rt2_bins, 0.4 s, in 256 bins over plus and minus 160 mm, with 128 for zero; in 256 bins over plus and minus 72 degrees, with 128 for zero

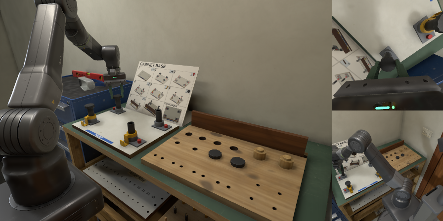R 567 319 115, 0 0 -100, -83 55 0, 44. Base. Camera -50 -575 443, 69 61 -37, 65 -76 -4

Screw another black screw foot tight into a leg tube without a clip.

0 128 128 128 128 128 128 119 128 128 128
